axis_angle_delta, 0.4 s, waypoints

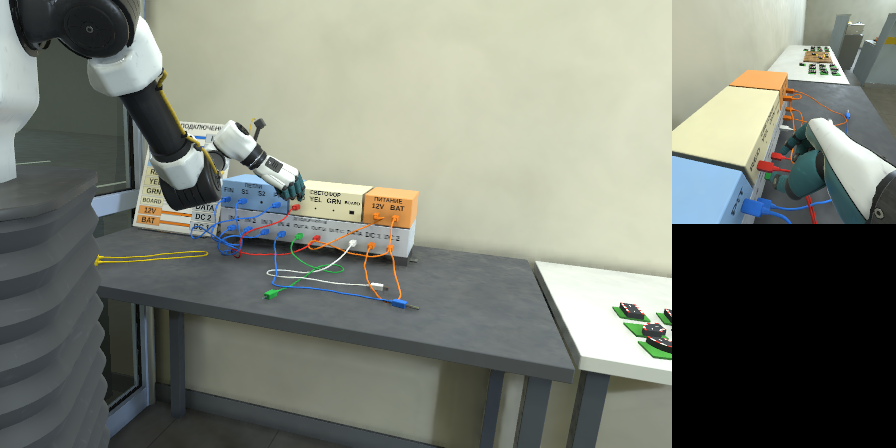R 531 -544 174, 48 -35 -81, -59 -81 0, 16, tips 15 25 124, 15 69 126, 6 43 74, -10 40 66, -21 40 59. Base. Camera -711 -327 395, 94 -26 -23, -25 -97 6

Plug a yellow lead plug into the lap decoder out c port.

position: -1.2 2.3 0.5; rotation: -0.01 -0.01 1.00 24.7; gripper: 1.6; thumb: -0.1 0.0 0.0; index: 0.0 0.0 0.0; middle: 0.0 0.0 0.0; ring: 0.0 0.0 0.0; little: 0.0 -0.1 0.0
base: 0.0 0.0 0.0
